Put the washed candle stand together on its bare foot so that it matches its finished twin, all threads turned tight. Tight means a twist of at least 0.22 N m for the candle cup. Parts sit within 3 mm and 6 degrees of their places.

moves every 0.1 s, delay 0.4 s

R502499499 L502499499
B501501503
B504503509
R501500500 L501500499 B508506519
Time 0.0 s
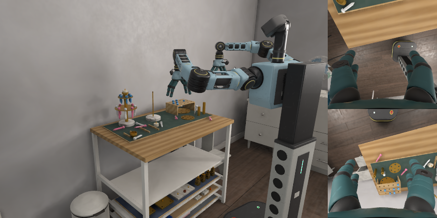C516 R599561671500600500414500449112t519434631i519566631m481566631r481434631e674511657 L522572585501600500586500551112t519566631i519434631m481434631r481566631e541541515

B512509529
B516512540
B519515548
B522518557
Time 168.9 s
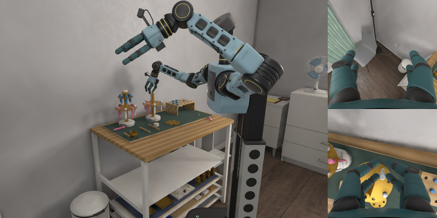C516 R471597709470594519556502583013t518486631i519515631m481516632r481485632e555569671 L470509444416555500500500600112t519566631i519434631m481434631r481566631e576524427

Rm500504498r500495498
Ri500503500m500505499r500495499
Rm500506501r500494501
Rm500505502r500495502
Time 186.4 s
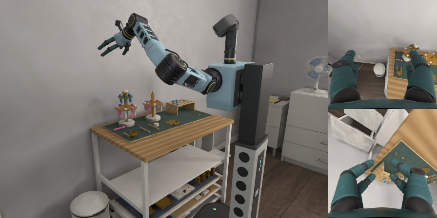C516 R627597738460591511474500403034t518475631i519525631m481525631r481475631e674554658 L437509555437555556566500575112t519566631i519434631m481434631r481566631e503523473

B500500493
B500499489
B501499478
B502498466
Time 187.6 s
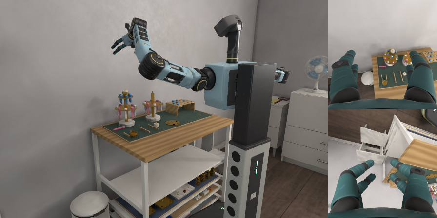C516 R682596723465591523446500416034t518475631i519525631m481525631r481475631e703554632 L446509605457555572586500552112t519566631i519434631m481434631r481566631e484524509

B504495416
B504495420
B503496425
B503496430
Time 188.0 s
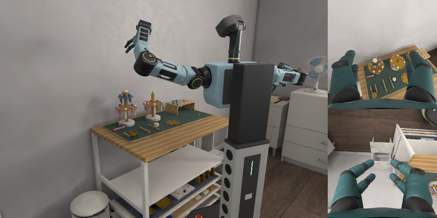C516 R723596699472591531426500432034t518475631i519525631m481525631r481475631e719554608 L464509646477555581596500528112t519566631i519434631m481434631r481566631e477524539

B503497437
B503497446
B502498456
B501498467
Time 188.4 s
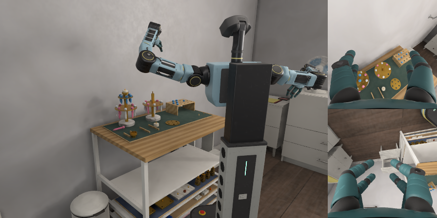C516 R749597674478591535415500448034t518475631i519525631m481525631r481475631e728554583 L485509673493555583600500509112t519566631i519434631m481434631r481566631e477523568

B501499479
B501499490
hold
hold
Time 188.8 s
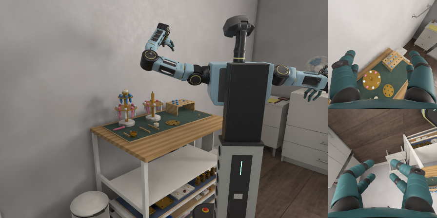C516 R766597653484591538408500461034t518475631i519525631m481525631r481475631e731554567 L504509689505555584600500494112t519566631i519434631m481434631r481566631e480523586

hold
hold
hold
L495503497498498499500t500489500i500511500m500511500r500489500
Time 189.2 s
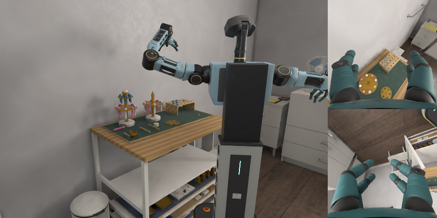C516 R768597648485591539407500463034t518475631i519525631m481525631r481475631e731554565 L507509692508555583600500491112t519566631i519434631m481434631r481566631e481523588

L489508495496494498500t500488500i500512500m500512500r500488500
L479518491491489496500t500489500i500511500m500511500r500489500
L469526487487483495500t500489499i500511499m500511499r500489499
L460535482482478493500t500489500i500511500m500511500r500489500
L453541479480474491500t500488500i500511500m500511500r500489500
